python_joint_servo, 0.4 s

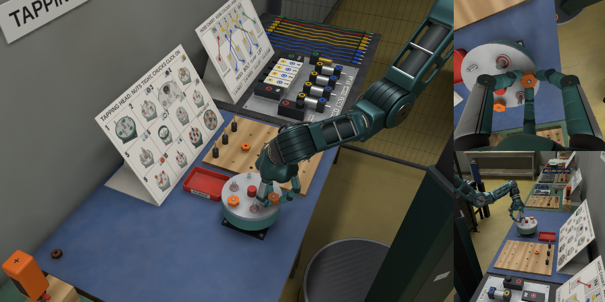R joints -104 31 67 -40 -106 -84, 37 457 97, -1 -1 -100, -100 2 1, 27, tips 0 -23 152, 19 11 152, -18 10 151. Torso joints 828. Base. Camera -535 771 846, 70 -23 -68, -32 -95 -1
arm.servo_j([-1.809, 0.547, 1.175, -0.694, -1.854, -1.471])
arm.gripper.move(0.027)
arm.move_thumb(0.000, -0.023, 0.152)
arm.move_index(0.019, 0.011, 0.152)
arm.move_middle(-0.018, 0.010, 0.151)
torso.move(0.828)
base.move(0.000, 0.000, 0.000)

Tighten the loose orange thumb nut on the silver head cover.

arm.servo_j([-1.787, 0.356, 1.494, -0.547, -1.416, -2.241])
arm.gripper.move(0.032)
arm.move_thumb(0.000, -0.025, 0.152)
arm.move_index(0.021, 0.012, 0.152)
arm.move_middle(-0.020, 0.011, 0.151)
